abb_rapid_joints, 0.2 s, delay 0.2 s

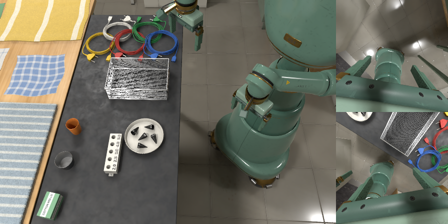R joints 48 58 -57 122 109 -119 97, 357 -270 1094, 0 0 -100, 0 -100 0, 110. L joints 14 -3 -37 93 53 -131 86, 346 35 931, 0 0 -100, 0 -100 0, 110. Torso joints 515. Camera 857 235 1774, -33 -41 -85, -74 67 -4
T_ROB_R: MoveAbsJ [47.9,58.3,-56.9,122.3,109.1,-118.9,96.5], vmax, fine, tool0;
T_ROB_R: g_MoveTo 110.0;
T_ROB_L: MoveAbsJ [13.7,-2.9,-36.6,92.6,53.0,-131.3,85.5], vmax, fine, tool0;
T_ROB_L: g_MoveTo 110.0;
Set_torso [514.8];

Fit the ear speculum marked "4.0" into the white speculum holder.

T_ROB_R: MoveAbsJ [55.7,60.1,-57.5,125.4,118.7,-123.9,102.1], vmax, fine, tool0;
T_ROB_L: MoveAbsJ [13.6,-3.1,-36.4,94.2,53.4,-133.1,86.5], vmax, fine, tool0;
Set_torso [473.0];
